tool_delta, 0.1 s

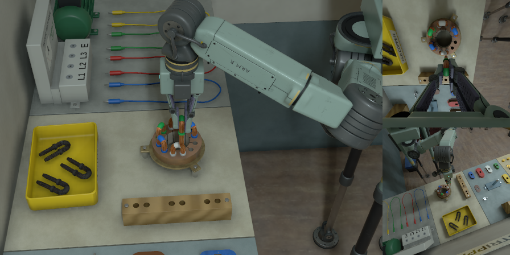R -12 805 815, 0 100 -1, 100 0 4, 11. Base. Camera 977, 1 71 70, 100 -1 0

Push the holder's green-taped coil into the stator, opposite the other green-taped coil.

R523516502500501535489 B500500500
